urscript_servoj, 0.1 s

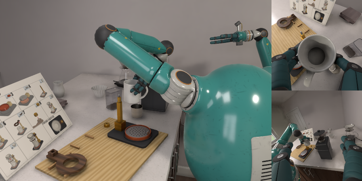R joints 47 52 23 114 -62 75 -89, 400 -195 392, 26 96 -7, 92 -27 -29, 126, tips 0 -75 146, 12 74 147, -12 74 147. L joints 129 75 -98 137 -76 112 73, 311 312 205, 9 65 -76, 99 -12 1, 70, tips 0 45 146, 12 -43 147, -12 -42 147. Torso joints 478. Base. Camera -678 617 579, 89 -29 -35, -31 -95 -1
servoj([0.8191, 0.9004, 0.3947, 1.9911, -1.0889, 1.3156, -1.5520]) # right
rq_move(0) # right
set_thumb([0.000, -0.075, 0.146]) # right
set_index([0.012, 0.074, 0.147]) # right
set_middle([-0.012, 0.074, 0.147]) # right
servoj([2.2569, 1.3017, -1.7191, 2.3904, -1.3243, 1.9587, 1.2794]) # left
rq_move(113) # left
set_thumb([0.000, 0.045, 0.146]) # left
set_index([0.012, -0.043, 0.147]) # left
set_middle([-0.012, -0.042, 0.147]) # left
set_torso([0.478])
set_base([0.000, 0.000, 0.0000])

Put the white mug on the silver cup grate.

servoj([0.8218, 0.9024, 0.3953, 1.9926, -1.0891, 1.3149, -1.5494]) # right
servoj([2.3697, 1.2369, -1.8946, 2.4072, -1.1565, 1.8561, 1.5341]) # left
rq_move(142) # left
set_thumb([0.000, 0.016, 0.140]) # left
set_index([0.012, -0.021, 0.144]) # left
set_middle([-0.012, -0.019, 0.143]) # left
set_base([0.000, 0.000, 0.0003])
